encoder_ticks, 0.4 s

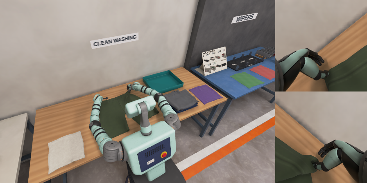R joints 94 40 -68 46 72 -44 53, 829 -181 33, 26 14 -96, 97 -3 26, 26, tips 13 20 105, 18 59 105, 4 59 105. L joints 86 31 -39 46 53 -57 51, 826 152 32, 25 -14 -96, -97 -4 -25, 26, tips 13 -20 104, 18 -59 105, 3 -59 105. Torso joints 119. Base. Camera -315 262 1064, 68 -33 -65, -45 -89 -2
3120,2502,1274,2571,2863,1542,2653,26,13,20,105,18,59,105,4,59,105,3032,2395,1600,2571,2652,1399,2630,26,13,-20,104,18,-59,105,3,-59,105,119,0,0,2048

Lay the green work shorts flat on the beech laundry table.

3129,2499,1279,2561,2861,1547,2646,36,13,16,105,18,63,105,4,63,105,3047,2393,1601,2557,2648,1401,2625,36,13,-16,104,18,-63,105,3,-63,105,119,0,0,2048
